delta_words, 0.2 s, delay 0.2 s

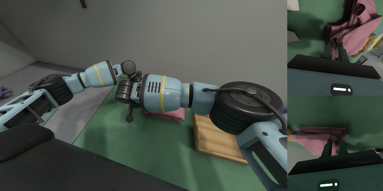R 24 432 294, 42 86 28, -90 36 24, 22. L 35 435 368, 55 80 -25, 75 -60 -26, 22. Base. Head 17 49. Camera 482, 0 75 66, 100 0 0

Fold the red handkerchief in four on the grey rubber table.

R left 26 away 8 tipaway 3 tipleft 9 L left 27 up 1 away 8 tipaway 3 tipleft 9 E499500
